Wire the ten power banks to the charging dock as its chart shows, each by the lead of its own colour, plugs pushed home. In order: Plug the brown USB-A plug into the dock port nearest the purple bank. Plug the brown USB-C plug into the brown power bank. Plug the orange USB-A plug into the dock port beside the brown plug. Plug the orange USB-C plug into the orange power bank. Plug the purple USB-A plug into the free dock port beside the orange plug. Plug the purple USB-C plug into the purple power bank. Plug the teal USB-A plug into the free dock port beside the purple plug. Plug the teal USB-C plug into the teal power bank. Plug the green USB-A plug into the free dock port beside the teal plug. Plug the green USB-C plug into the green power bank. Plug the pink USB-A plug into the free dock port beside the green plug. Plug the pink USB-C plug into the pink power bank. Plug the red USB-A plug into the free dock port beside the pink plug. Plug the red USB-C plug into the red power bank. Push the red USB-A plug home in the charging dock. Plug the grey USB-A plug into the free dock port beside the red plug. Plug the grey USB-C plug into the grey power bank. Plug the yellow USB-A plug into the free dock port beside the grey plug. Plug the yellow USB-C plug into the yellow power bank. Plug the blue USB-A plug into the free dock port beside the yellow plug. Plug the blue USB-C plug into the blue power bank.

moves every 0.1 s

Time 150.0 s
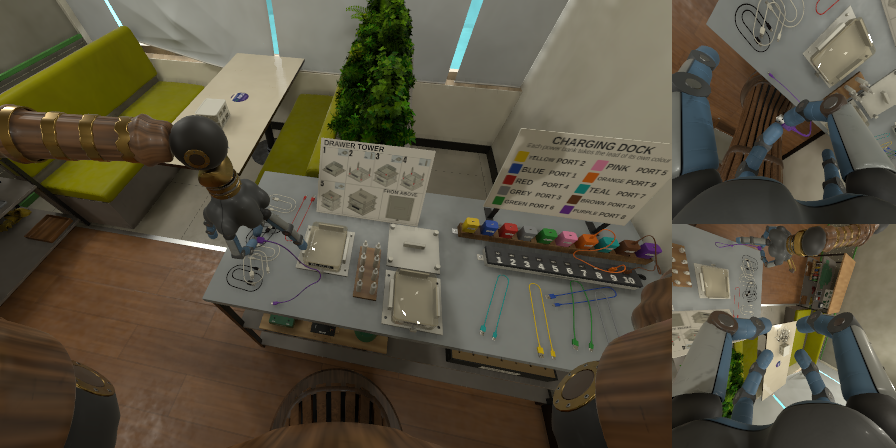C554 R528517377429570500450450571056t500462679i538500679m500538679r462500679e633534318 L449632336508600501517498598009t500513663i616500677m501485663r384500677e346544305 E500554

L502436502499500493500e491477478
L504438504499500493500e493482482
L508440507499499492500e496487488
L515443514499499490500e500494498
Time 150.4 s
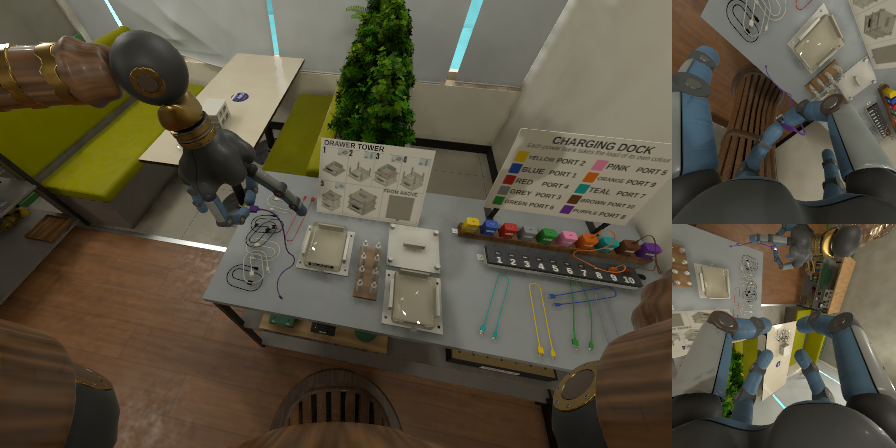C554 R528517377429570500450450571056t500462679i538500679m500538679r462500679e633535319 L452605338519598501516496599009t500513663i616500677m501485663r384500677e343535296 E500554

L524448522499498488500e506500510
L532453529498497486500e511504520
L537455533498496485500e515506526
L538456534498496485500e517507528
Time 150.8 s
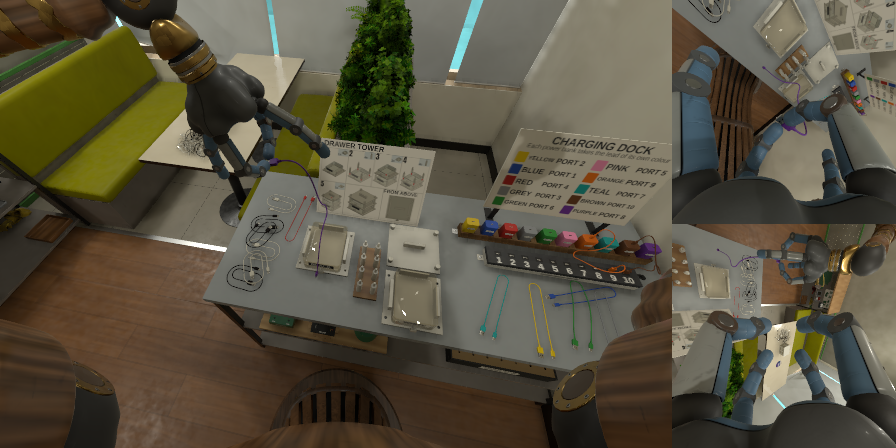C554 R528518377429571500450450571056t500462679i538500679m500538679r462500679e633535318 L466585351538593500511496599009t500513663i616500677m501485663r384500677e347535302 E500554

L538457533499496485500e519507528
L538456532499497485500e520507528
L538456532498497485500e522507529
L537457533498496485500e523507528
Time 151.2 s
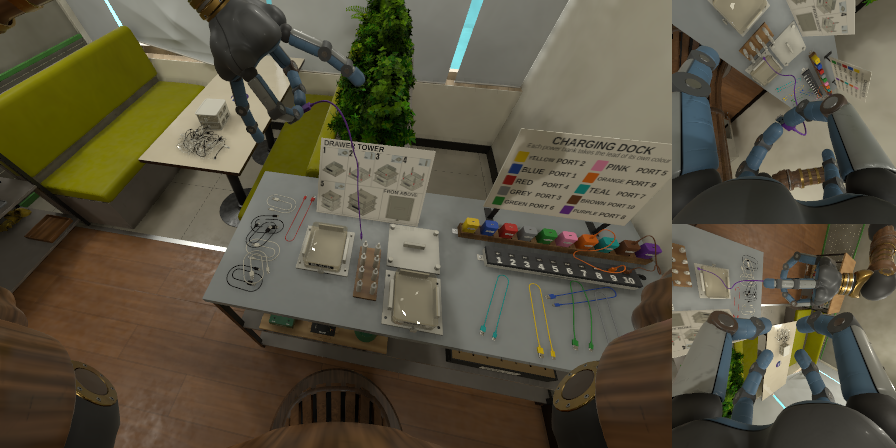C554 R528517376429571500450450571056t500462679i538500679m500538679r462500679e633534318 L483566365556583499506498600009t500513663i616500677m501485663r384500677e356536314 E500554

L536459532499496485500e524508527
R497502499 L531465527499497487500e522506523
R493507498 L522475519499498491500
R486515497 L511485510500498494500
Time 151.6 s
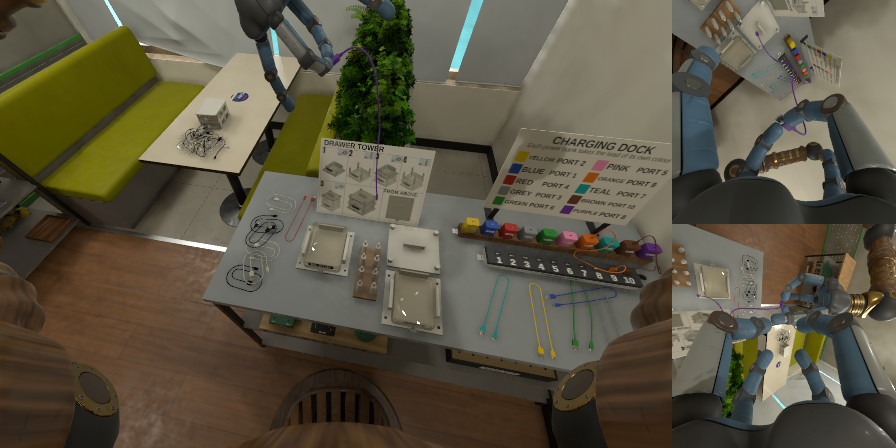C554 R526520376429570500450450571056t500462679i538500679m500538679r462500679e633535318 L495552375568574499502499600009t500513663i616500677m501485663r384500677e364536323 E500554

R477524496 L504494503t500492494i499500500m499512492
R471531496e496516509 L500498500t500493495m499510493r501500500
R470533496e496515508 Lt500496497i499500501m499506496
R475529497
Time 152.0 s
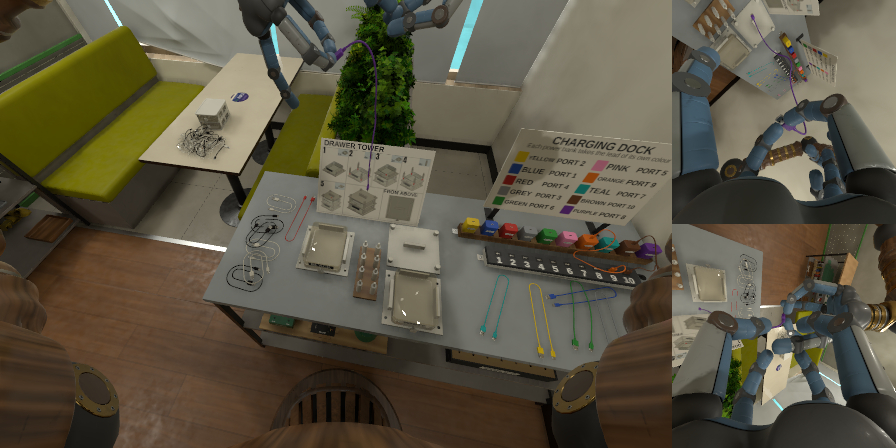C554 R514533376429571500450450571056t500462679i538500679m500538679r462500679e632541321 L496552376569572500501499600009t500513663i615500677m500485663r385500677e365537323 E500554

R483520497
R491511498
L500499498
R500500498
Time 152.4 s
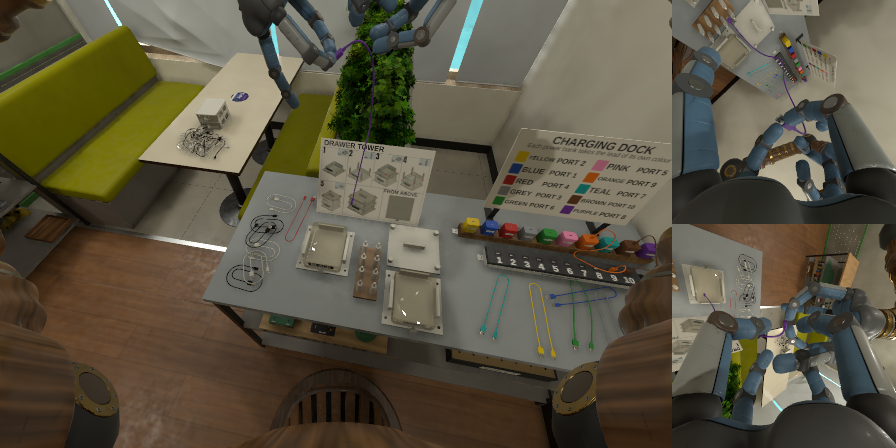C554 R511538375429571500450450571056t500462679i538500679m500538679r462500679e631544323 L496551376569572500501499600009t500513663i615500678m500485663r385500677e365537323 E500554

R500499498
hold
hold
hold
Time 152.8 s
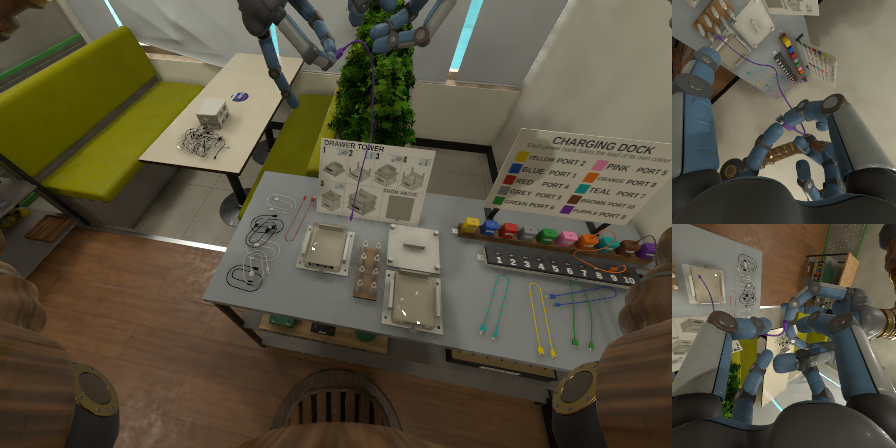C554 R511538375429571500450450571056t500462679i538500679m500538679r462500679e631544323 L496551376569572500501499600009t500513663i615500678m500485663r385500677e365537323 E500554

hold
hold
R501499498
hold
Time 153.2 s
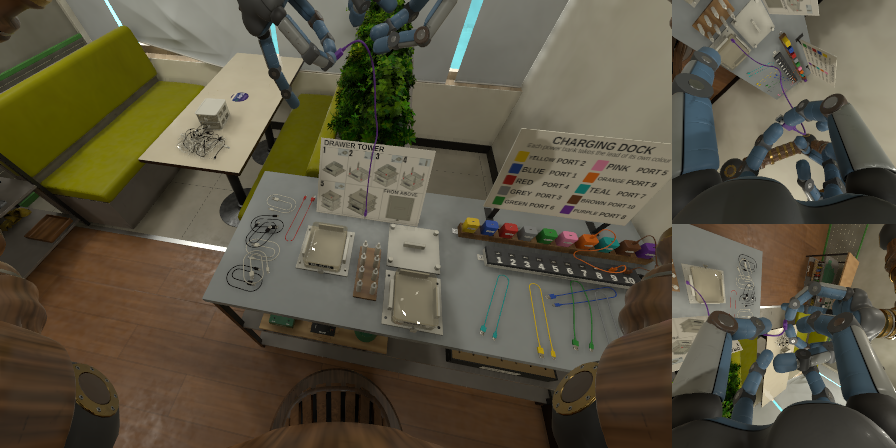C554 R511538375429571500450450571056t500462679i538500679m500538679r462500679e631544323 L496551376569572500501499600009t500513663i615500678m500485663r385500677e365537323 E500554

hold
hold
hold
hold
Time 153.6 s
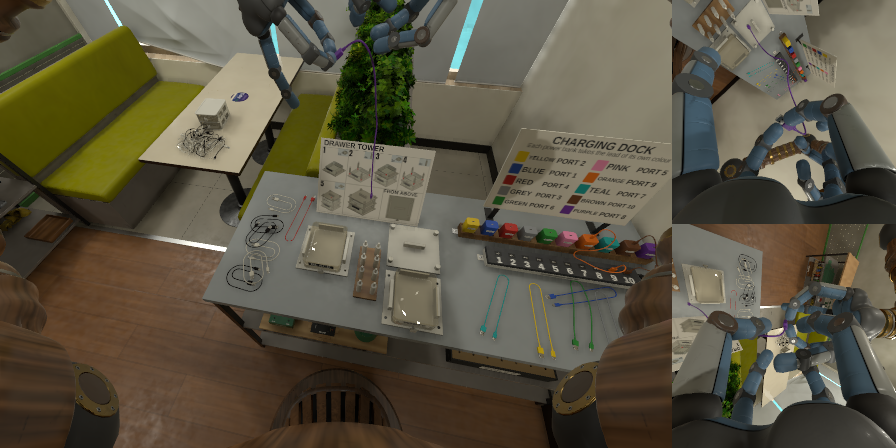C554 R511538375429571500450450571056t500462679i538500679m500538679r462500679e631544323 L496551376569572500501499600009t500513663i615500678m500485663r385500677e365537323 E500554

hold
hold
hold
hold
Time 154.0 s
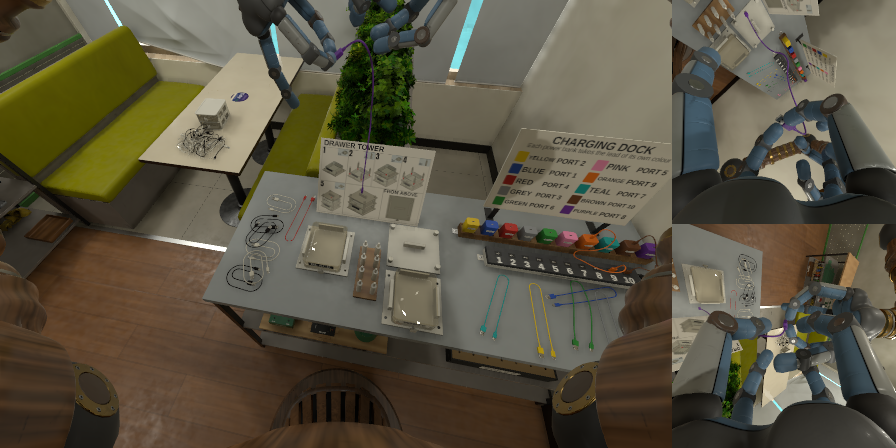C554 R511538375429571500450450571056t500462679i538500679m500538679r462500679e631544323 L496551376569572500501499600009t500513663i615500678m500485663r385500677e365537323 E500554

hold
hold
hold
hold
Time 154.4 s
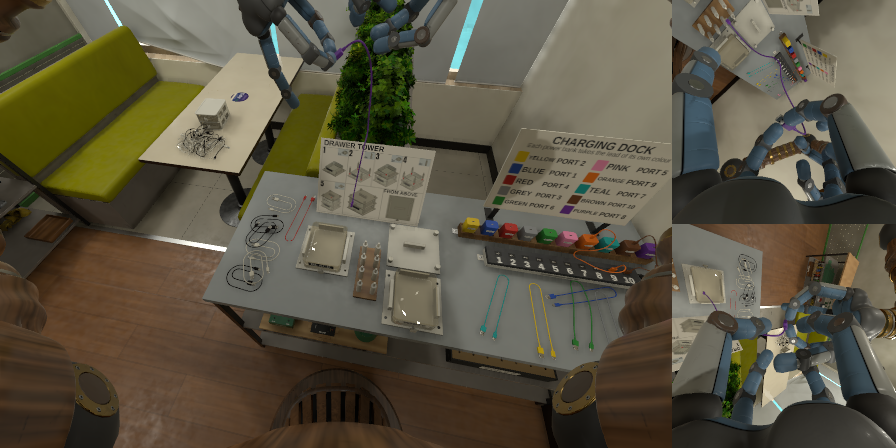C554 R511538375429571500450450571056t500462679i538500679m500538679r462500679e631544323 L496551376569572500501499600009t500513663i615500678m500485663r385500677e365537323 E500554

hold
hold
hold
hold
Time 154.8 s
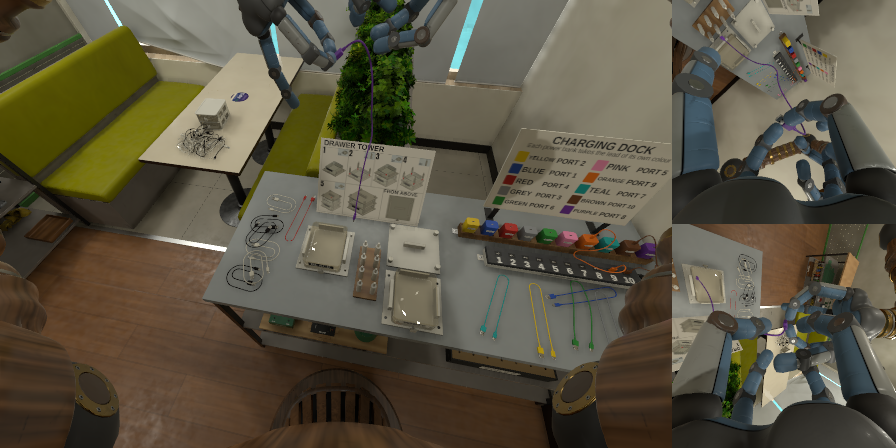C554 R511538375429571500450450571056t500462679i538500679m500538679r462500679e631544323 L496551376569572500501499600009t500513663i615500678m500485663r385500677e365537323 E500554

hold
R496503499501500501500t500505500i495500500m500495500r504500500
R492506499501499501500
R488510499502498502500t500505500i495500500m500495500r504500500
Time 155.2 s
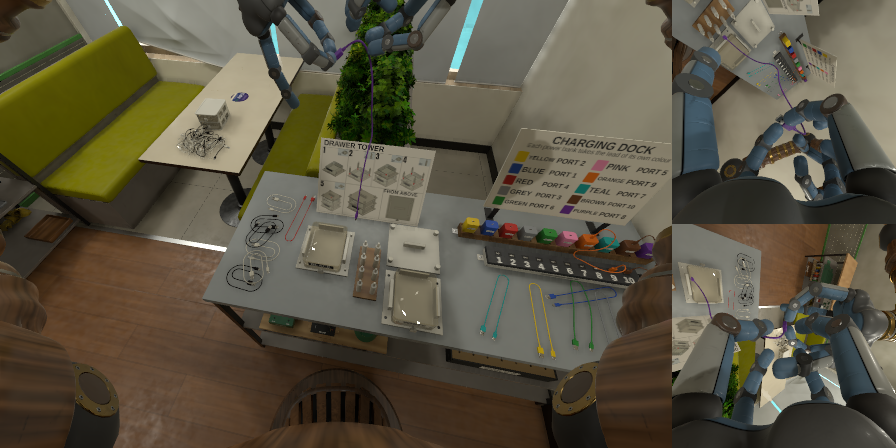C554 R508539376428570500450448569048t500467679i534500679m500534679r465500679e631546324 L496551376569572500501499600009t500513663i615500678m500485663r385500677e365537323 E500554

R486513499503498503500t500505500i494500500m500495500r504500500
R485514499503498503500t500505500i494500500m500495500r504500500e495516507
R485514499502497503500t500505500i494500500m500495500r504500500e494513507
R487511499502498503500t500505500i494500500m500495500r504500500
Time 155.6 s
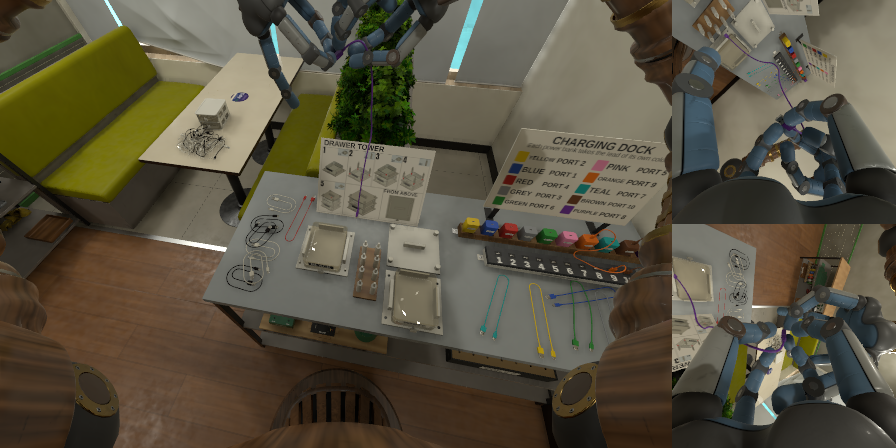C554 R502546376425566499450444566037t500473679i528500679m500529679r469500679e629552326 L496551376569572500501499600009t500513663i615500678m500485663r385500677e365537323 E500554

R491508499502499502500t500505500i494500500m500495500r504500500
R496503498501499501500t500505500i494500500m500495500r505500500
R499501498t500505500i494500500m500495500r505500500
Rt500505500i494500499m500494500r505500500 Lt500494495i501500499m499507495r499500500
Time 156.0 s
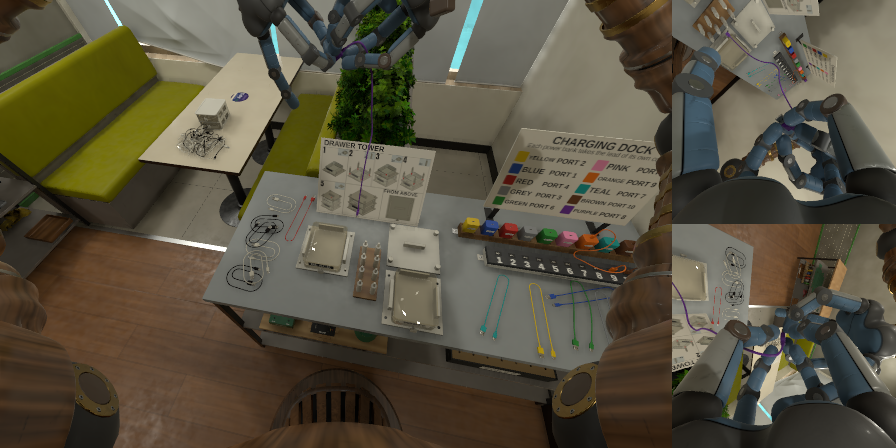C554 R500547376424565500450442564027t500478679i522500680m500525679r474500679e629554327 L496552376569572500501499600009t500513663i615500678m501485663r385500677e365538323 E500554

Rt500505500i493500499m500494499r505500500 Lm499509494
Rt500505500i493500499m500493499r505500500 Lt500493494m499510493
Rt500501500i494500500m500493499r505500500 Lt500492493m499511492
Ri494500500m500493499r505500500 Lt500491492m499512491
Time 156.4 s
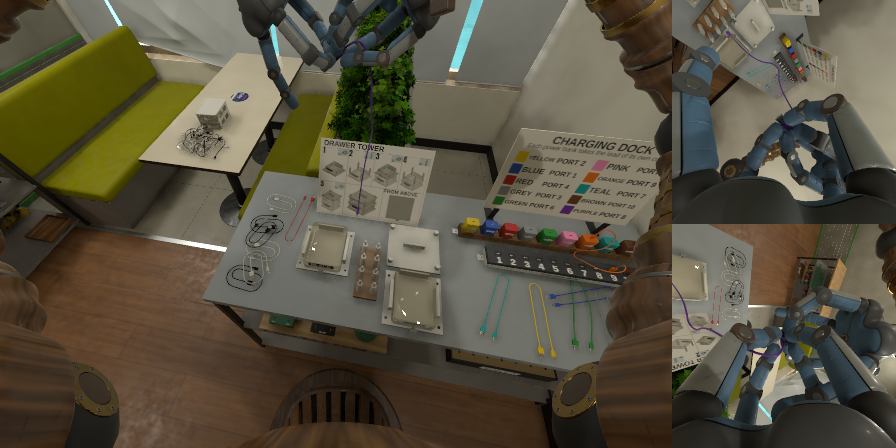C554 R500547376424565500450442564020t500482680i515500680m501521681r480500679e629554327 L496552376569572500501499600009t500513663i615500677m501485663r384500677e365538323 E500554

Ri494500500m499492499r505500500 Lm499513491
Rt500500499i499500499m499491498r505500500
Rm499490498r503500500
Rm499489497r501500499
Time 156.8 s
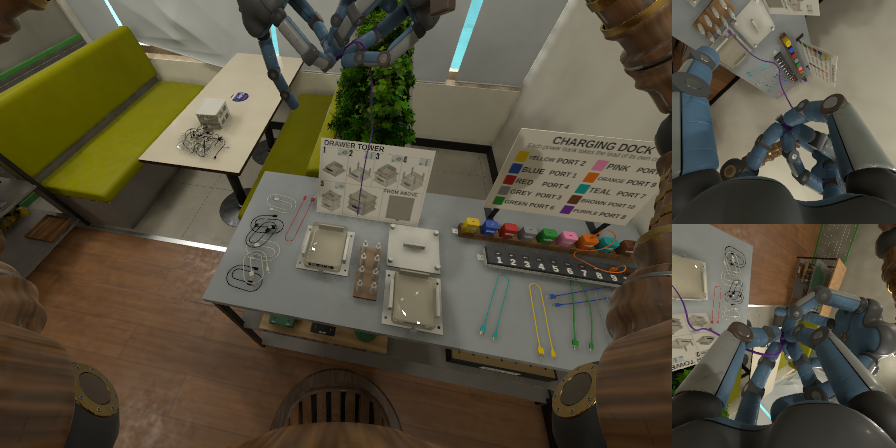C554 R500547376424565500450442564018t500480679i515499680m501517682r483500680e629554326 L496552376569572500501499600009t500513663i615500677m500485663r384500677e365538323 E500554

hold
Rm498489497
Rt500503498i495501497m498491495r507500497 Lt500490492
Rt500505497i493501496m498490494r509500496
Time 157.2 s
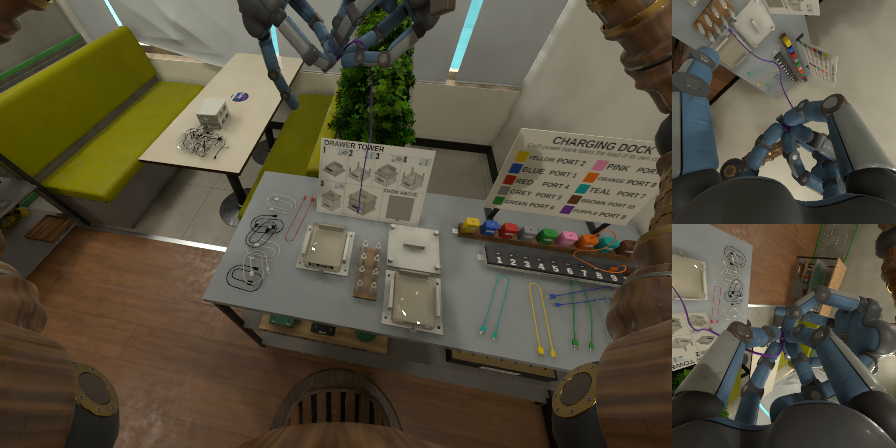C554 R500547376424565500450442564014t500481679i514500679m502514682r482499679e629554326 L496552376569572500501499600009t500513663i615500677m500485663r384500677e365538323 E500554

Rt500505498i493500497 Lt500493494m500510493
Rm498494496 L498498499t500498498m500504498
Ri494499497m498496498 L496499498t500501500m499500500
L490500498t500502500m499499499
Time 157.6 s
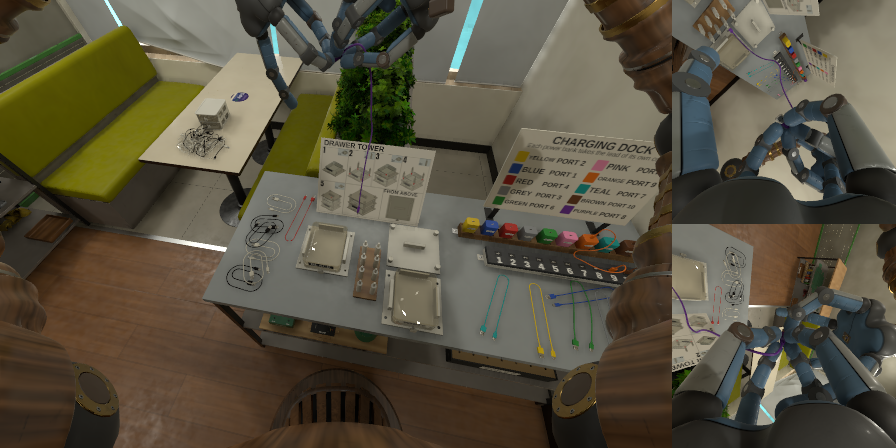C554 R500547376424565500450442564011t500482679i513500679m501512679r484500679e629554327 L495552376569572500501499600009t500513663i615500677m500485663r384500677e364538323 E500554

Ri495499497m498497499r506499497 L483500500t500503500m500498499e494505496
Rt500503498 L478496506t500507500i510500495m500494500r490500495e494504496
Ri495498498m499497499 L475491511t500511500i517500491m500489501r483500491e497503498
L478490513t500513500i517500490m500487501r480500488e500500500
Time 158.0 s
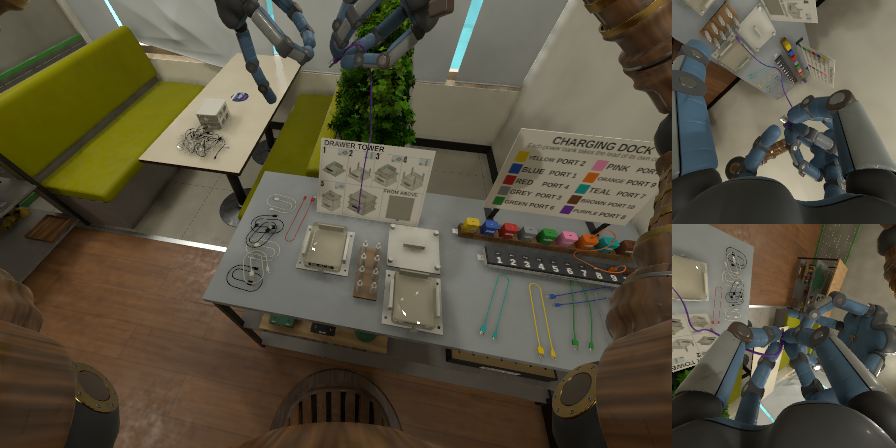C554 R500547376424565500450442564011t500481679i514499679m501512680r484499679e629554327 L485549380569572500501499600026t500522663i627500671m500477663r373500671e361539320 E500554

L484491510i516500489m500491500r484500489
L492494505t500505500i513500491r492501495
Lr489500491
Li507500495r493500494
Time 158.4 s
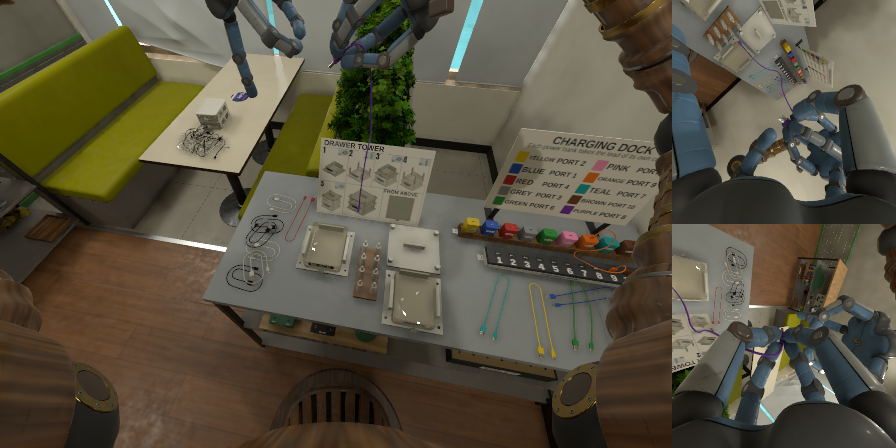C554 R500548376424565500450442564011t500481679i514499679m501512680r484499679e629554327 L482548382569572500501499600039t500529663i642500661m500471663r358500661e361539320 E500554

L501499498i504500497
Lr495500496
Li501500499r495500496
hold
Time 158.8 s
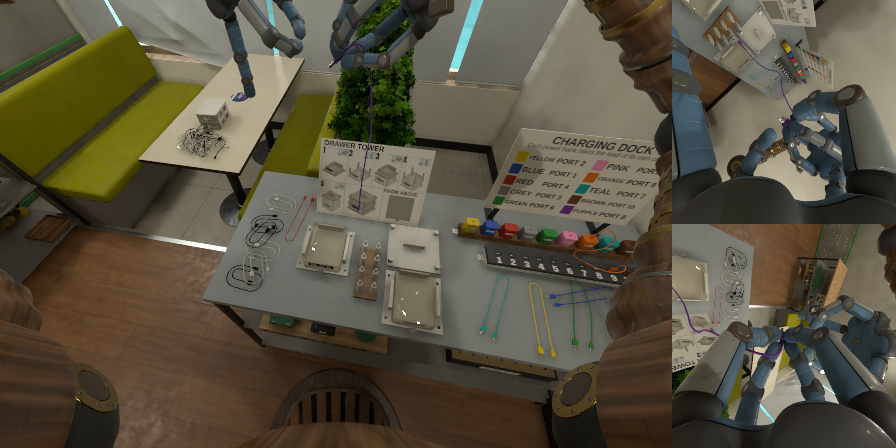C554 R500547376424565500450442564011t500481679i514499679m501512680r484499679e629554327 L482548382569572500501499600039t500530663i645500658m500471663r356500659e361539320 E500554

Lr497500497
Li502500498
hold
hold
hold
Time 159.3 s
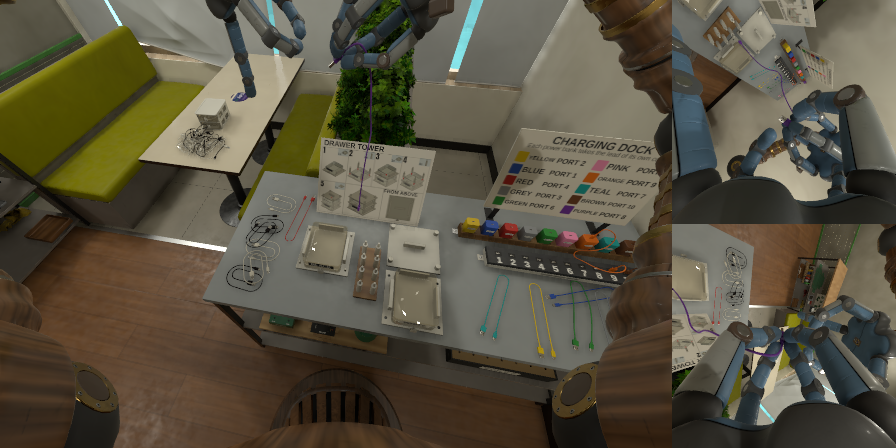C554 R500547376424565500450442564011t500481679i514499679m501512680r484499679e629554327 L482548382569572500501499600039t500530663i644500659m500471663r354500658e361539320 E500554

L501499498
hold
hold
hold
L500506498497497499500
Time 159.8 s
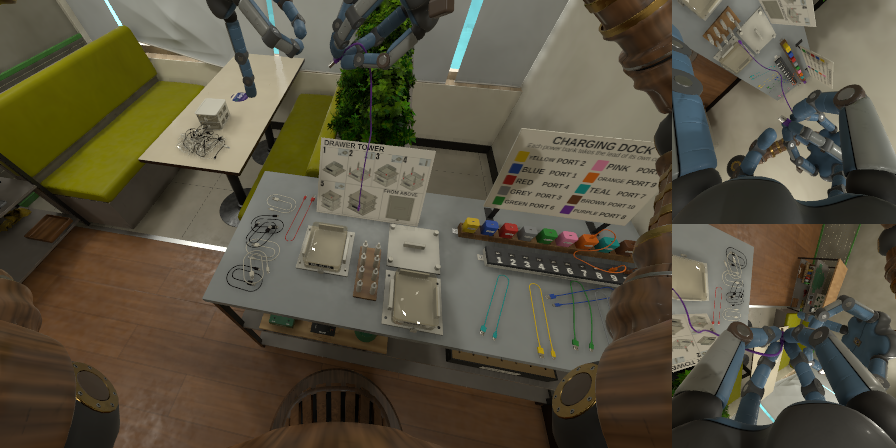C554 R500547376424565500450442564011t500481679i514499679m501512680r484499679e629554327 L482548382569572500501499600039t500530663i644500659m500471663r354500658e361539320 E500554

L500515498493492497500
R500499499500501499500 L500527498489486495500e489514493
R501499500500504498500 L500537498485481494500e484517488
R502498500498510497500t500505498i495499497r506499497 L499543498482478493500e483522487
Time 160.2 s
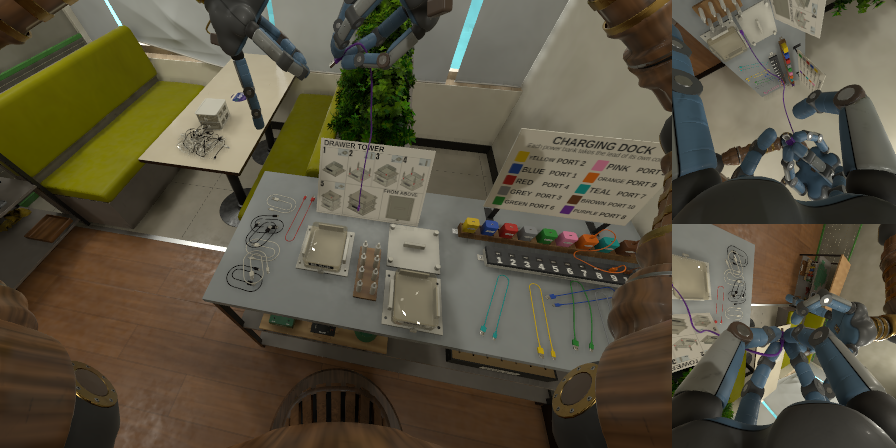C554 R501548377426567502452444567011t500481679i514499679m501512680r484499679e629553326 L483561382574567503478519596039t500530663i644500659m500471663r353500657e355544316 E500554

R505497501496517494500 L499544497481477492500e484521486
R507497503496524492500 L500545497480477491500e484521485
R509497504496528492500m499497498r507499497 L500545497480478491500e486520486
R509498505496530493500i494498496 L500544497480479490500e488520487
